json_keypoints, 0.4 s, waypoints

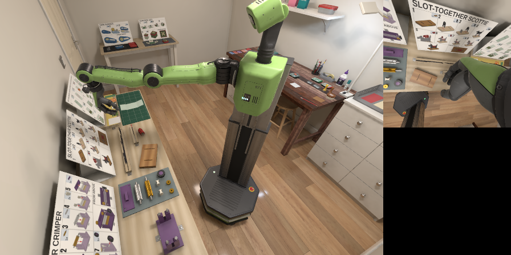R 422 -606 368, -38 59 -71, 21 -69 -69, 20, tips 15 29 124, 24 64 125, 7 64 126, -10 40 66. Base. Camera 867 105 940, -63 -36 -69, -49 87 0
{"arm": {"points": [467.6, -677.2, 453.5, 418.0, -592.0, 382.2, 426.3, -619.9, 354.4], "thumb": [15.2, 29.1, 124.3], "index": [23.9, 64.4, 125.0], "middle": [6.5, 64.4, 125.5], "ring": [-10.0, 40.3, 65.9]}, "base": [0.0, 0.0, 0.000]}

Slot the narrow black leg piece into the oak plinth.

{"arm": {"points": [440.6, -687.7, 374.5, 366.7, -641.1, 289.7, 371.8, -677.7, 274.6], "thumb": [15.0, 29.3, 124.0], "index": [23.9, 64.1, 125.5], "ring": [-10.0, 40.3, 65.8]}}
